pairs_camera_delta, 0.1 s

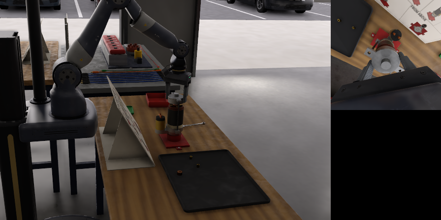R 48 -54 1708, -5 93 37, -90 -20 38, 71. Base. Camera 783, 4 -93 -36

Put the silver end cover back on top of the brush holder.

position x=+0 y=+4 z=+2 rotation rx=+0.1 ry=+0.0 rz=-0.1 grip=-10 | base forward=+0 left=+0 turn_left=+0.0
